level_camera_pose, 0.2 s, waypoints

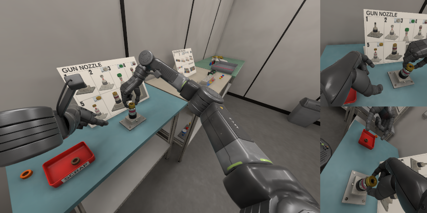R -118 319 436, 0 100 0, -80 0 -61, 17, tips 15 24 124, 15 70 125, 7 43 74, -10 40 66, -21 39 59. L -200 279 282, 37 74 56, 83 0 -55, 35, tips 15 -12 124, 15 -81 126, 7 -43 74, -10 -40 66, -22 -40 59. Base. Camera 436, 5 59 80, 100 -8 0
R470580359500600500420500439017t500500500i500500500m500500500r500500500l500500500 L450570321537574556583500445035t500500500i500500500m500500500r500500500l500500500 B500500500

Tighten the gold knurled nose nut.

R471580359500600500425500434014t500501500i500497500r500500499 L450570321537574556583500445036r500500499
